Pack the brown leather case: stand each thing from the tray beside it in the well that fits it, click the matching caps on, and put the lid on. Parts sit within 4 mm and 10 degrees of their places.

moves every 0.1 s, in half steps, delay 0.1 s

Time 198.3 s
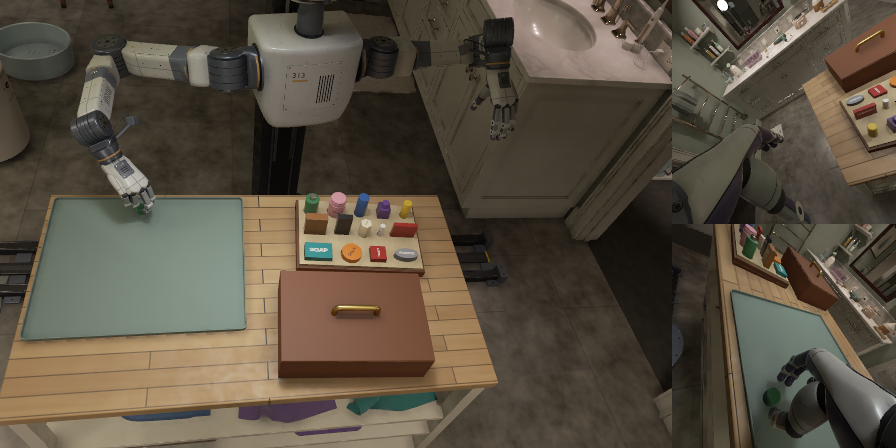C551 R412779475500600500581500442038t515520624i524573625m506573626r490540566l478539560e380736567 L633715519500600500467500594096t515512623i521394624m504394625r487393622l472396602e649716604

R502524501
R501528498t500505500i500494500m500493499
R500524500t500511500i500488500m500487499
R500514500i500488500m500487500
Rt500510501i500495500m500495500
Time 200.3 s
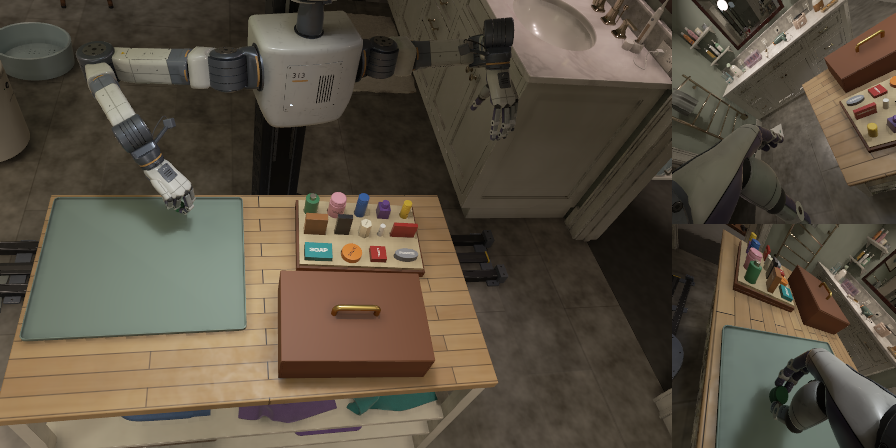C551 R442771470499600500587501451019t515528624i524562625m505562625r490541557l479540552e376731549 L633715519500600500467500594096t515512623i521394624m504394625r487393622l472396602e649716604

R612476496500488500500
R613476498498488499500r499501499l500501499
R612478505499488497500
R614476508501486498500
R613476512500486500500
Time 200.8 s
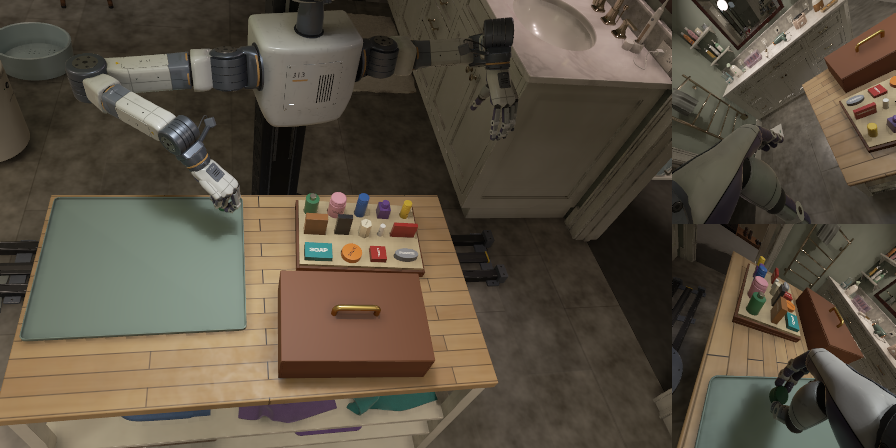C551 R470765469500600500592500461019t515528624i524562625m505562625r490542556l478541551e379723524 L633715519500600500467500594096t515512623i521394624m504394625r487393622l472396602e649716605

R610476517500488500500
R611476520499488497500
R611476524499488497500
R609476528498488499500e578454403
R607476531500488500500e586450409
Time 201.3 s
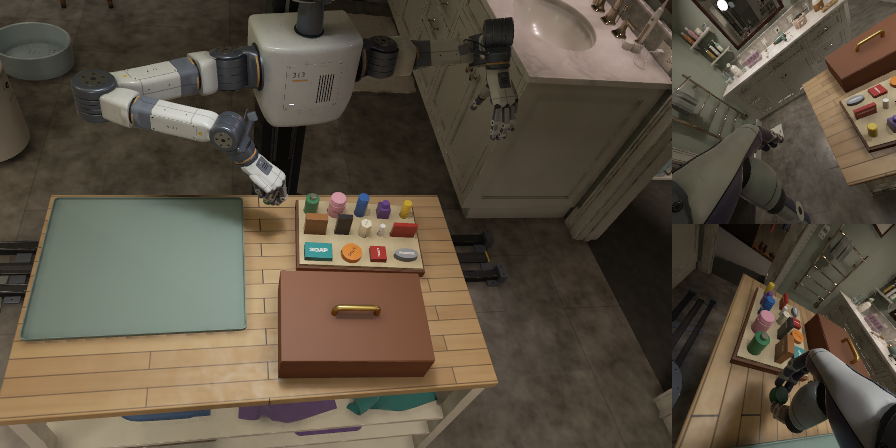C551 R499759474500600500596500471019t515528624i524562625m505562625r490542556l478541551e392713496 L633715519500600500467500594096t515512623i521394624m504394625r487393622l472396602e649716605

R602480533500488500500e594452420
R593484533501490498500e591462434
R577498530499492497500e577474449
R556510522499494497500
R533520514500496500500
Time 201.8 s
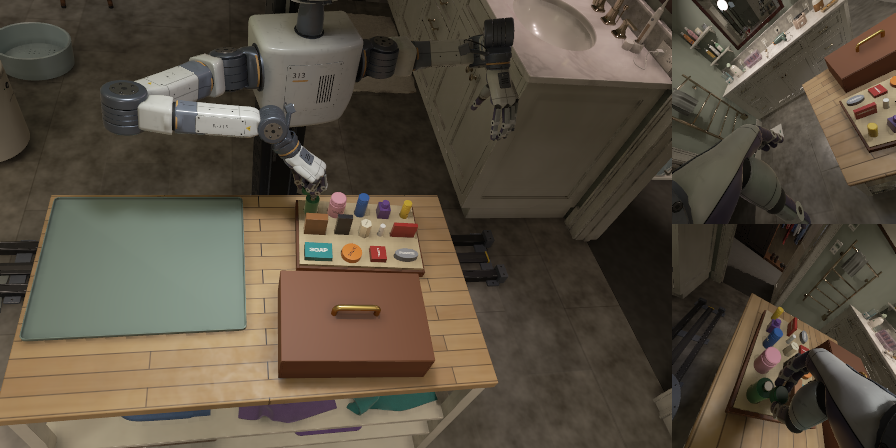C551 R522756482500600500598500480019t515528624i524562625m505562625r490542556l478541551e414702477 L634715519500600500467500594096t515512623i521394624m504394625r487393622l472396602e649716604

R515518505
R505510503
hold
hold
hold
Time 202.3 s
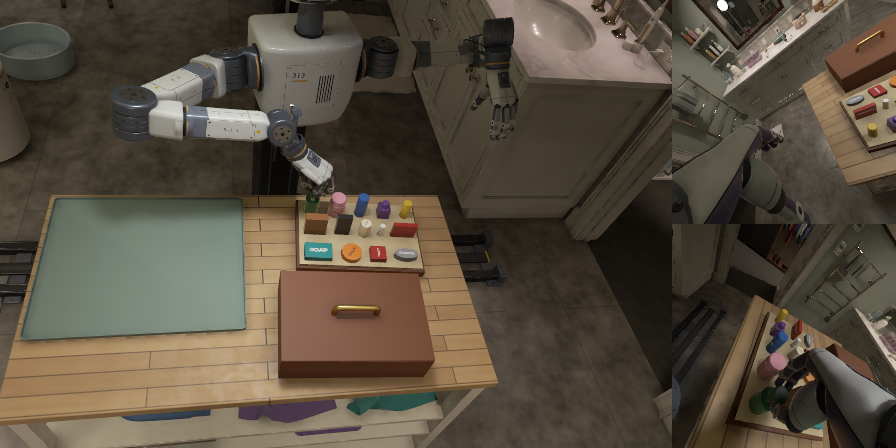C551 R525759483500600500598500481019t515528624i524562625m505562625r490542556l478541551e420702473 L633715519500600500467500594096t515512623i521394624m504394625r487393622l472396602e649716604

R500504500496500496500
R500508500492498494500
R499510502
R499512502
R502518501
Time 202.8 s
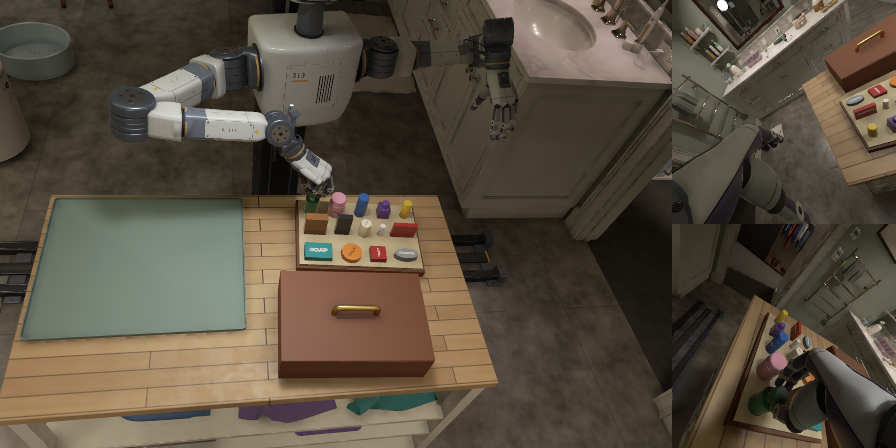C551 R525761483503600497598497482019t515528624i524562625m505562625r490542556l478541551e419704474 L633715519500600500467500594096t515512623i521394624m504394625r487393622l472396602e649716604

R502522501
R500524500
R498522499
R498518499
R498518499
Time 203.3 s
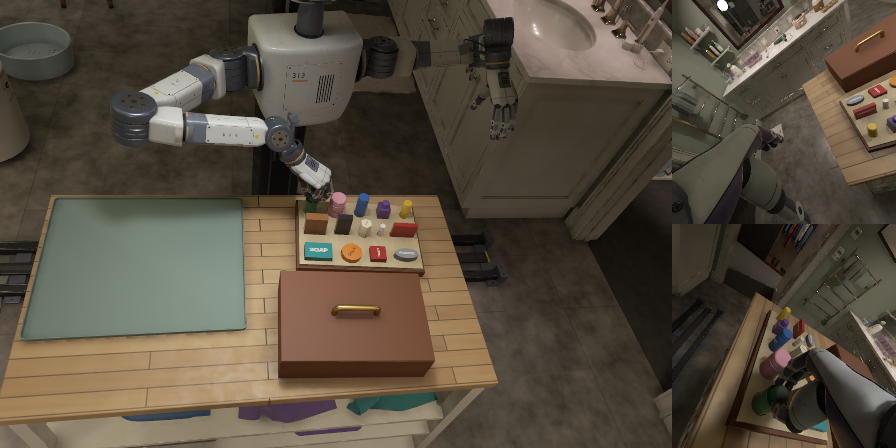C551 R525765483503600496598496482018t515529624i524562625m505562625r490542556l478541551e419706473 L633715519500600500467500594096t515512623i521394624m504394625r487393622l472396602e649716604

Rt501518495m501491496r500501500l500501500
hold
R498514499
hold
Rm499492497
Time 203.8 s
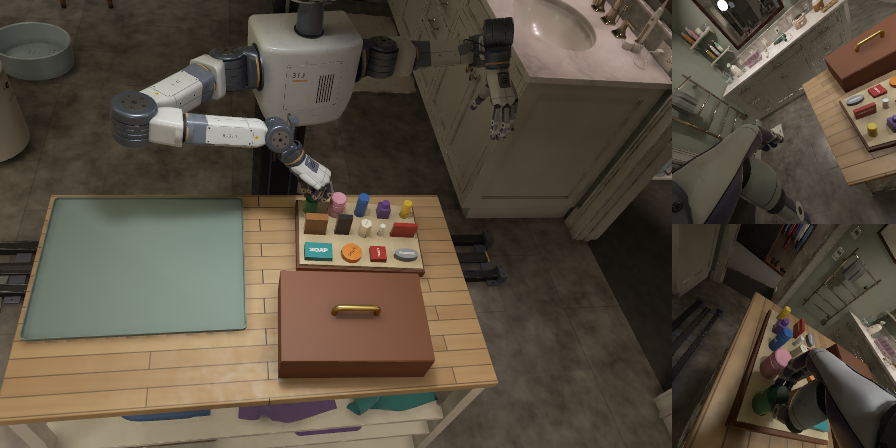C551 R526765483503600496598496482019t515528624i524562625m507562624r490543556l478542551e419707473 L633715519500600500467500594096t515512623i521394624m504394625r487393622l472396602e649716604

R498510499501500503500t500509498i499496499m500496499
R497502501t500501500i500500501m500499500
R498498499t500498500i500502500m501502500
Rt500496500i500504500m500504500
R500492500t500494500i500508499m500508500r500499502l500499501
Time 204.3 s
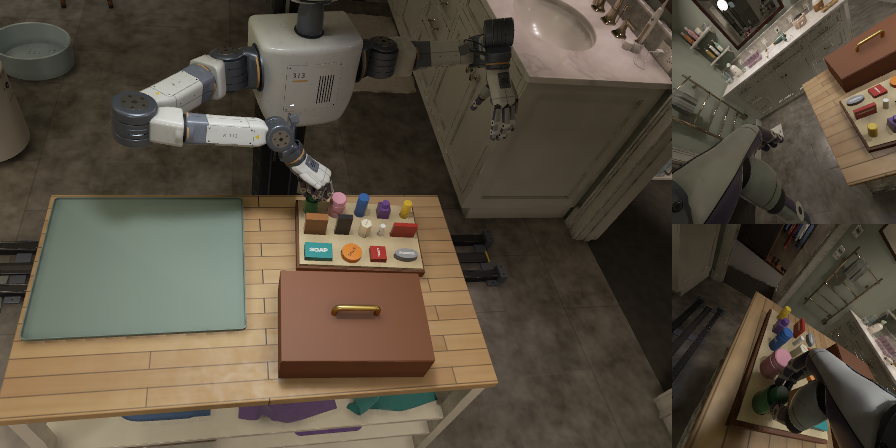C551 R525765483502600496598497482022t515526624i524563625m507564625r490543556l478542551e419706473 L633715519500600500467500594096t515512623i521394624m504394625r487393622l472396602e649716604

R499480502i500508500m500508500r500500504l501498505e498482504
R502460496500502500500t500498500i500505500m500505500r500499505l500499503
R504442488500506500500r500499503l501499506
R511442470500514500500t500504500i500499500m500499500r500498506l501499505
R516456445500522500500t500511499i499496500m499496500r500499504l501499503
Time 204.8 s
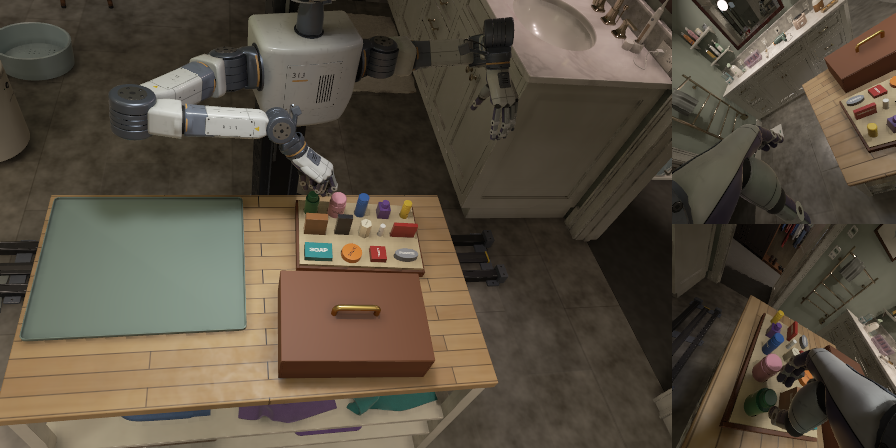C551 R526756481502600496598497479035t515522624i524571625m507571625r490542561l478540556e419702474 L633715519500600500467500594096t515512623i521394624m504394625r487393622l472396602e649716604

R523474427502530501500t500503500i500499500m499500500r500499504l500499502
R527484415502536501500t500509498i499495499m500496499r500500499l500500499e533482488
R528488413500538500500t500497501i500500501m500499501r500500501l500500501e538482488
R527488411500540500500i500500501r500500501e540484487
R526492412500540500500e543488486
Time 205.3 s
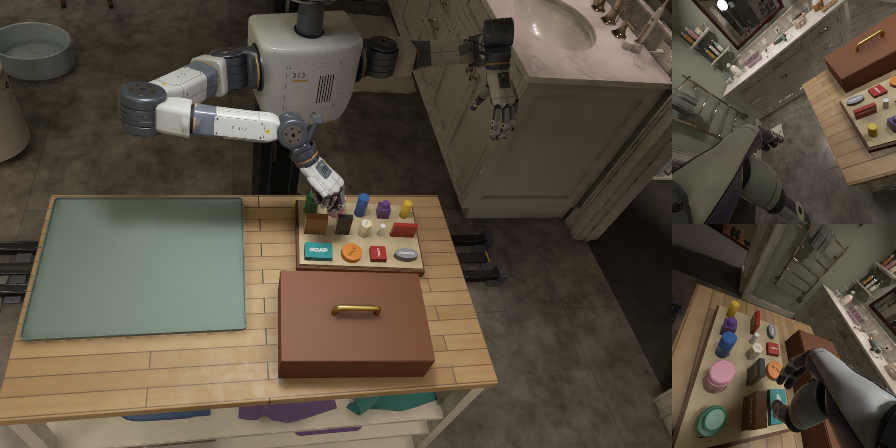C551 R532750462501600497588498452024t515529624i523568625m506568625r490540565l478539559e425697472 L633715519500600500467500594096t515512623i521394624m504394625r487393622l472396602e649716605

R527492411500540500500
R529492411500538500500t500499500
R529492411500538500500
R527492411500538500500e558490487
R527492411500540500500e562488488
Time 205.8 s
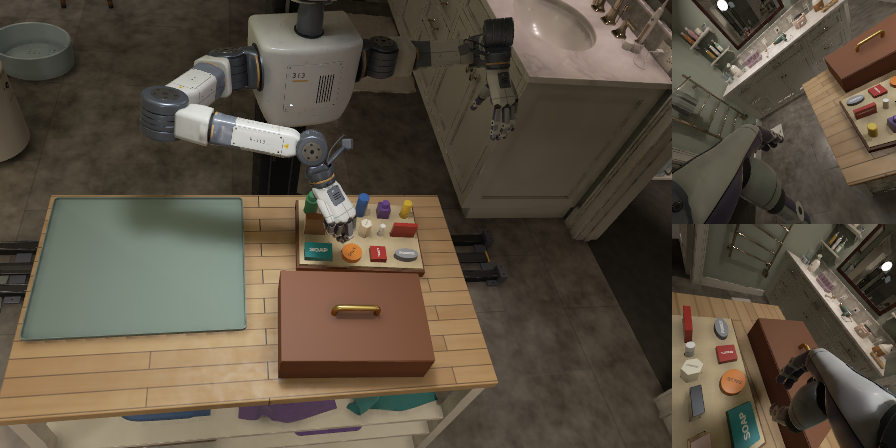C551 R539748439500600499567499425028t515525625i523569626m506568626r490540566l478539560e437695468 L633715519500600500467500594096t515512623i521394624m504394625r487393622l472396602e649716604

R527490411500540500500e564492489
R528492413500538500500e567498491
R529494411500538500500e571500493
R527496411500538500500e577504494
R526504412498538499500e581508496
